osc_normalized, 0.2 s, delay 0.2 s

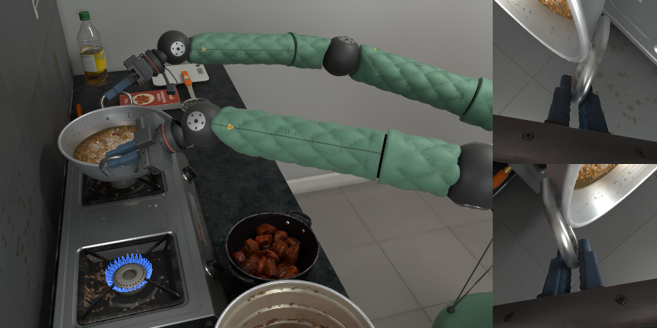R 1191 -500 157, 87 24 -43, 1 86 50, 10. L 1195 -198 161, 88 -25 -40, 2 87 -50, 10. Camera 1139 615 704, -22 -78 -59, -96 27 0

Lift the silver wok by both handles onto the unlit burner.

[-0.002, -0.005, -0.061, 0.000, 0.000, 0.000, 0.99, -0.006, 0.002, -0.058, 0.000, 0.000, 0.000, 1.00]
